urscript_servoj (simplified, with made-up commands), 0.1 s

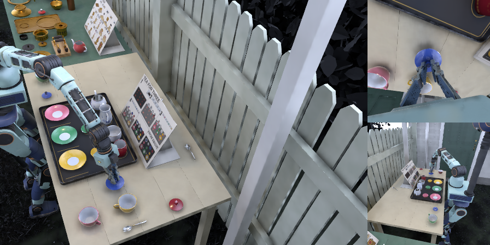R joints 56 69 -14 55 19 45 -16, 371 -634 75, 12 -18 -98, 83 55 0, 15. Torso joints 401. Base. Camera 126 -1606 1443, 36 61 -70, 90 -44 9
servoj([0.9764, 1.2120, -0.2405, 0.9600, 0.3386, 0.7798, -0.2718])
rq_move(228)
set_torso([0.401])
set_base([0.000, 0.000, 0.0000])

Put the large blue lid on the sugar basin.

servoj([0.9068, 1.0659, -0.2376, 1.1743, 0.3256, 0.7192, -0.2834])
rq_move(238)
